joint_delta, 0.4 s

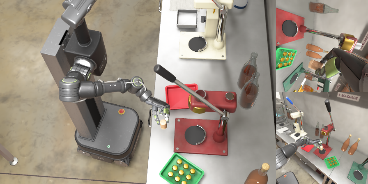R joints 169 45 14 127 -130 -58 39, 525 -264 307, 34 -77 -54, 93 37 5, 15, tips 17 28 114, 19 67 113, 6 51 62, -12 47 56, -25 45 51. Torso joints 845. Camera 763 -991 1916, -21 45 -86, 95 30 -8

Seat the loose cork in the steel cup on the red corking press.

R496540631435602453334485t503521493i502486497m500500500r500500500l500500500
